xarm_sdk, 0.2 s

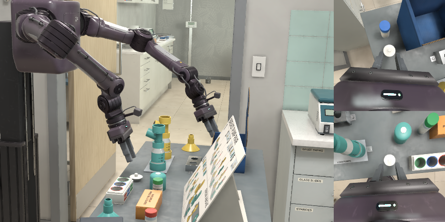R 426 -207 948, 38 0 -93, -1 -100 0, 34. L 689 238 935, 48 -19 -86, -36 -93 0, 34. Base. Camera 809 -1736 1471, -16 96 -22, 98 17 3
right.set_servo_cartesian([425.5, -206.7, 947.9, -179.9, -22.1, -0.7])
right.set_gripper_position(262)
left.set_servo_cartesian([688.5, 237.9, 935.0, 179.9, -31.1, -21.0])
left.set_gripper_position(263)
base.move(0.0, 0.0, 0.0)

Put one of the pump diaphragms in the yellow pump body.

right.set_servo_cartesian([426.3, -206.9, 947.5, -179.9, -22.1, -0.7])
left.set_servo_cartesian([702.9, 231.4, 911.3, 179.9, -30.7, -21.0])
